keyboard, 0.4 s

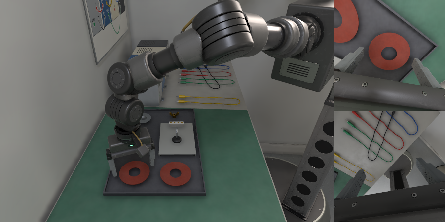R 278 291 1166, 0 100 0, 69 0 73, 110. L -114 524 480, 0 100 0, -94 0 -33, 104. Base. Camera 565, -1 56 83, 100 3 0

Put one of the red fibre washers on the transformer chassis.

L> f12
